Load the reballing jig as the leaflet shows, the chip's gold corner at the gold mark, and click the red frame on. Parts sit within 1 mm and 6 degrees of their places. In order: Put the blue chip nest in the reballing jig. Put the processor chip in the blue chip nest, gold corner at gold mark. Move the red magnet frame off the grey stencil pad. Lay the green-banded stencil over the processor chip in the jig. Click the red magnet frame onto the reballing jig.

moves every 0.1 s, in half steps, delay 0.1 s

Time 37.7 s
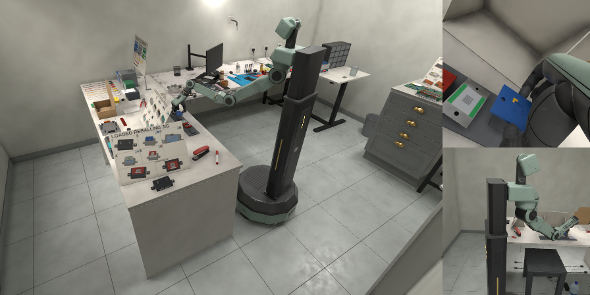C535 R421741698494600500410495456029t522523631i522589631m508554575r486551568e529706688

R525478467496528514500
R525476465496530514500
R530472458494534515500
R535468453491540517500
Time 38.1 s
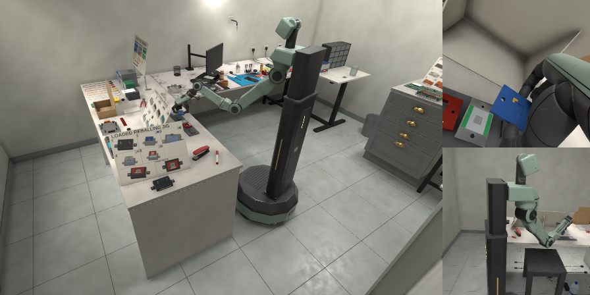C535 R426736691484599499404484476029t522523631i522589631m508554575r486551568e541719680

R538464447487544518500
R541460441485546520500
R543458440483548522500
R546456438480550523500
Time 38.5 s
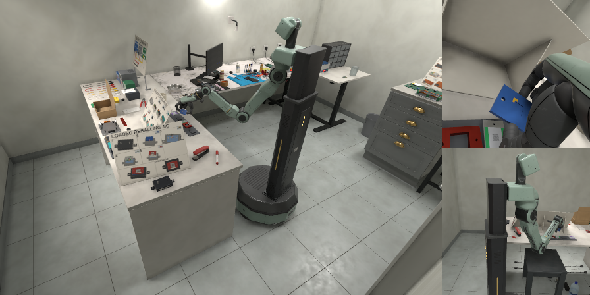C535 R434727679468595497406469512029t522523631i522589631m508554575r486551568e555729669

R546456438476550523500
R544458438475548521500
R544460438473546520500
R544460438471546520500
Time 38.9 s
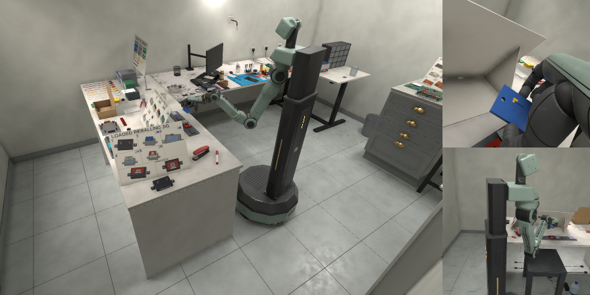C535 R444717665451587495424460552029t522523631i522589631m508554575r486551568e566734659

R541460439471542520500
R539462443471538518500
R533470452474532514500
R521478465480522509500
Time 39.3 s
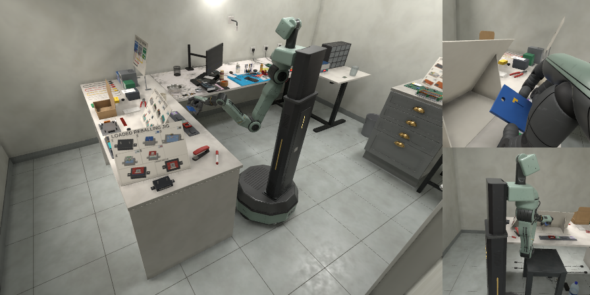C535 R453708652436576494451465580029t522523631i522589631m508554575r486551568e568734652

R511488479487512506500t500504498
R503496492
hold
R500500500500500498500
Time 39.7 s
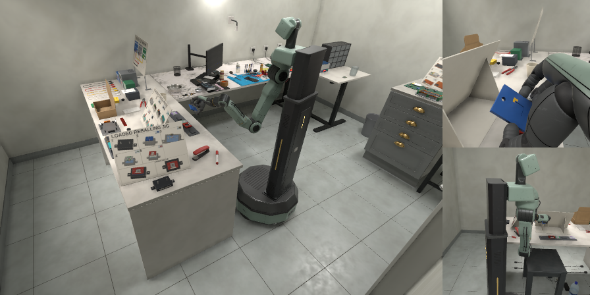C535 R455705648432573493459470586028t522524630i522589631m508554575r486551568e568734650

hold
Rt501504497i501496499
B499500499
B497500495
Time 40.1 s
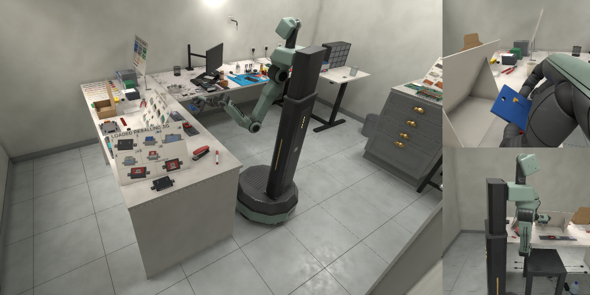C535 R455705648433574493459470586028t522524629i522589631m508554575r486551568e567734650

B493500490
B489500485
B486500480
B482500475
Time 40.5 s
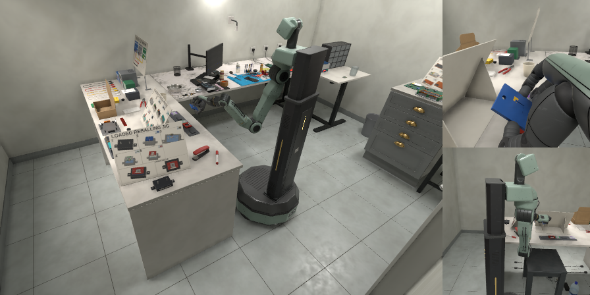C535 R457705651432574496462470588027t523525628i522590631m508554575r486551568e570734649

R500498502 B479501471
B476501466
B472501463
R502500500 B469501459
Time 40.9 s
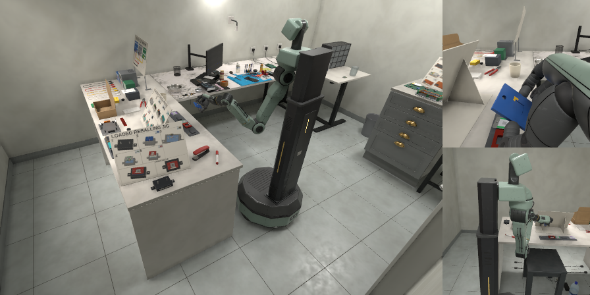C535 R465705660432574502471471591027t523525628i522590631m508554575r486551568e578734645

B467501454
B464502450
B461502447
B459502445
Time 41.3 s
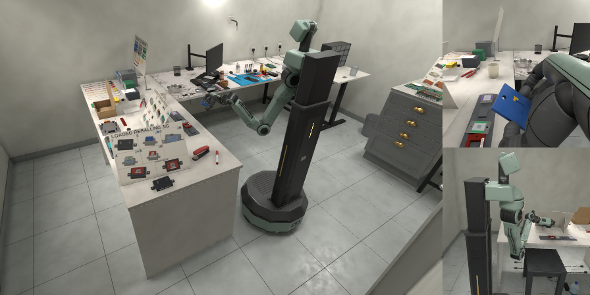C535 R479705670433574512485471594027t523525628i522590631m508554575r486551568e588734639

B457502442
R500500500 B455503439
B454503437
B453503436
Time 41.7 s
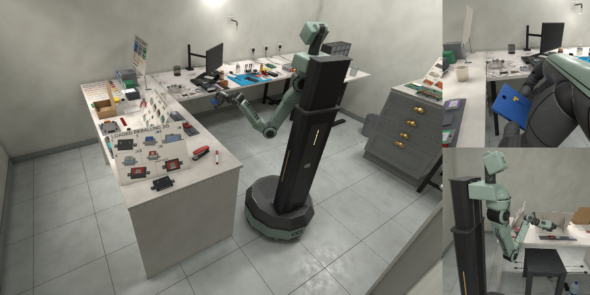C535 R498705680437574524503471596027t523525628i522590631m508554575r486551568e600734629

B452503435
B451503433
Rt499502500i500494498 B450503432
B450503432
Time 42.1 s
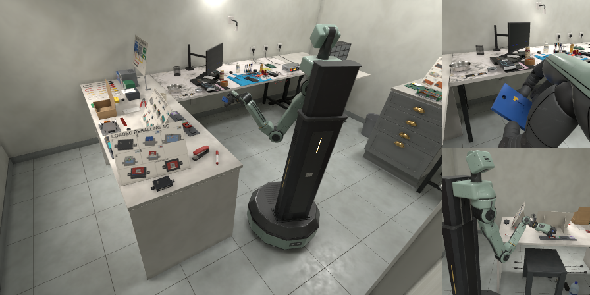C535 R520705687443574537522471593027t523525628i522590631m508554575r486551568e610734615

B450504432
B450504432
R500500500500502500500 B451503434
B452503436
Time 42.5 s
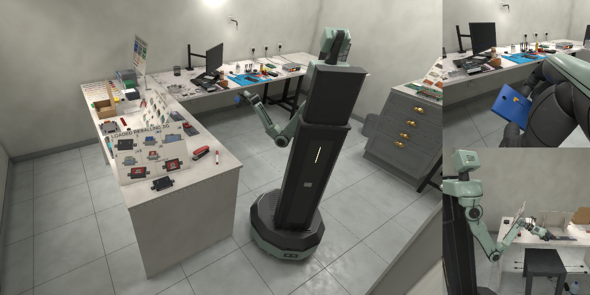C535 R545705688452574548542471586027t522525629i522589631m508554575r486551568e617734599

B453503436
B454503437
B456503440
B457503443
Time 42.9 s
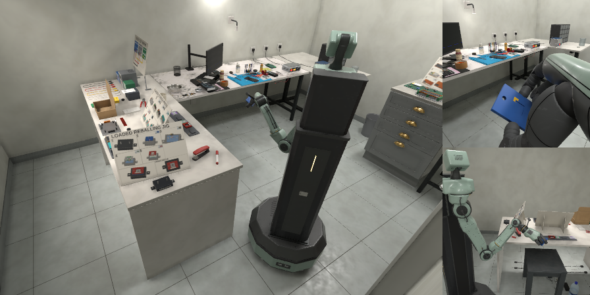C535 R568705685463573557559471575027t522525629i522589631m508554575r486551568e620734584

B459503446
B462503449
B465502453
R500500502 B468502458
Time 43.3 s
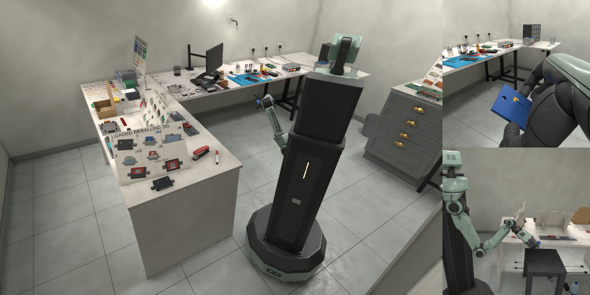C535 R586705679474573563571470564027t522525629i522589631m508554575r486551568e621734571

B470502460
B473502464
B476501470
B480501475
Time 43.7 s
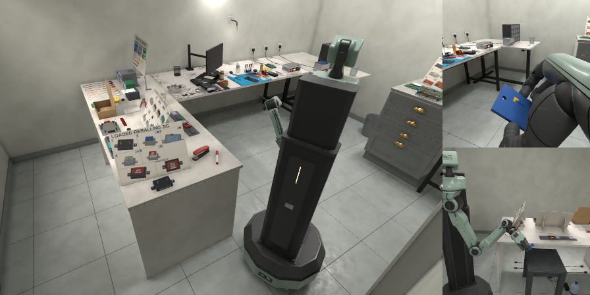C535 R599705672482573565578470555027t522525629i522589631m508554575r486551568e619734561

R498502502 B483501478
B487501482
R498500500 B490501486
R500500500500498500500 B494501490
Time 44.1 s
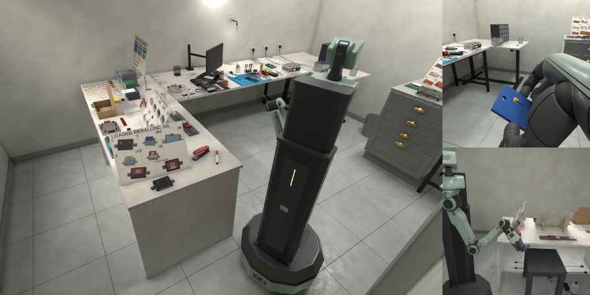C535 R604705668486573566581470550027t522525629i522589631m508554575r486551568e618734557

B497501495
B499501500
B500501504
B501501509
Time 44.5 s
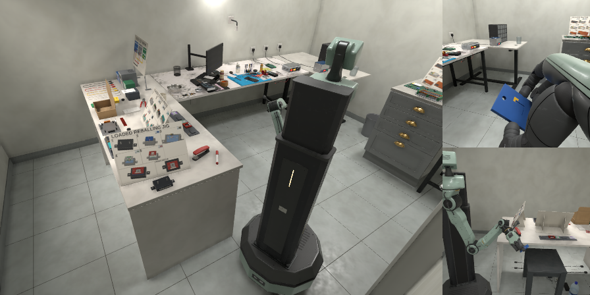C535 R604705667486574566581470550027t522525629i522589631m508554575r486551568e618734556

B501501515
B500501520
R498498500 B500501525
B500501531
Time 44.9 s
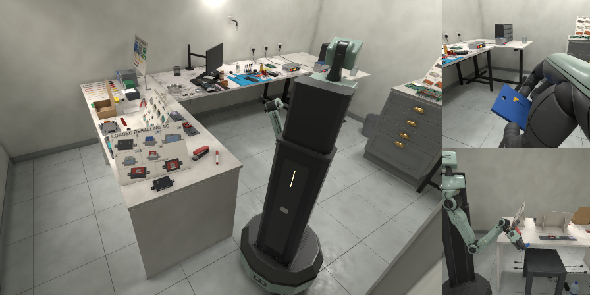C535 R596705666482574565579471554027t522525629i522589631m508554575r486551568e615734556

B500501535
B500501539
B499501543
R498500500 B499501547
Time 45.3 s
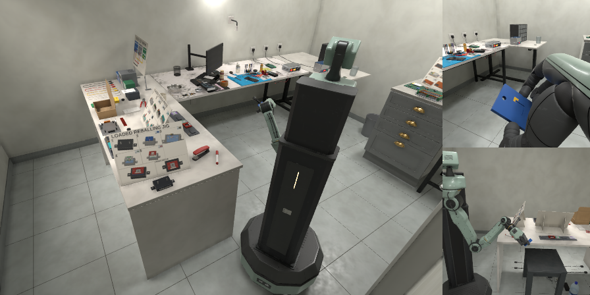C535 R578705663475574563572471563027t522525629i522589631m508554575r486551568e609734555

R498500498 B500501551
B500501554
B499501556
B499501560
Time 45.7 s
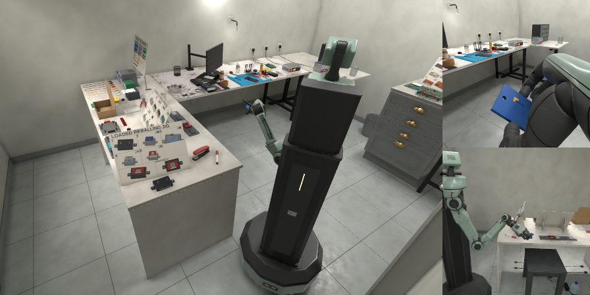C535 R553705653465574558561471574027t522525629i522589631m508554575r486551568e602734552

B499501563
B499501564
R500500500 B499501566
B499501567
